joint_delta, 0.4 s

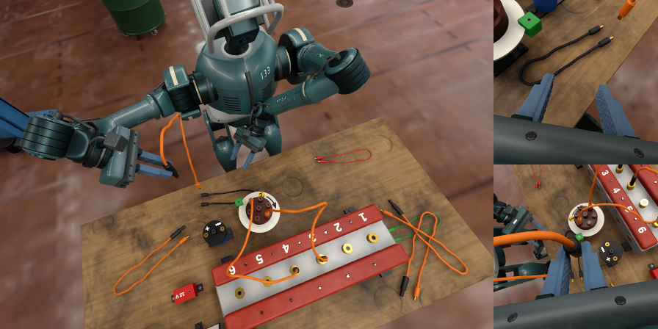R joints 116 67 -67 91 -48 104 151, 386 -287 1248, 17 61 -77, 97 -25 1, 15. L joints 123 -2 -121 139 28 -51 116, 268 -102 927, 39 -62 -69, -86 -50 -4, 52. Torso joints 344. Base. Camera 662 -157 1711, -43 9 -90, 34 94 -7

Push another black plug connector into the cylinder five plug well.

R497440491486476474522485 L477470507471482487512518 T499
